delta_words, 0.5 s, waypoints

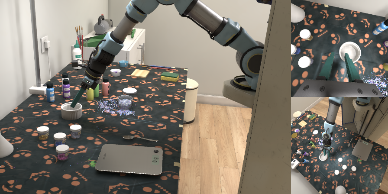R -270 578 1309, -51 86 0, 1 1 100, 34. Camera 663, 2 38 92, 100 -5 0

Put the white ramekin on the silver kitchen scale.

R left 28 down 54
